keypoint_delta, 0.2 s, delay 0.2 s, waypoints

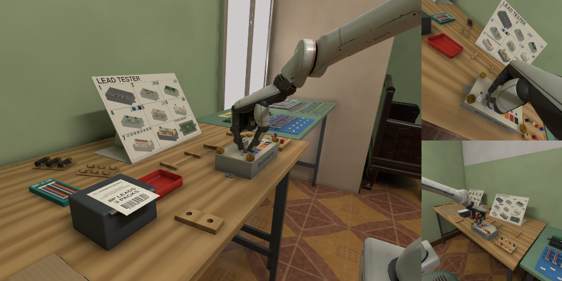R 113 238 697, -4 100 3, -83 -5 55, 2, tips 19 51 175, 22 84 178, 10 64 89, -14 61 80, -31 59 72. Base. Camera 317, 1 31 95, 100 -2 0

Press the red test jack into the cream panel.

R500499500504501498496500503t501496501i500502501m499500506r500499506l500498505 B500500500
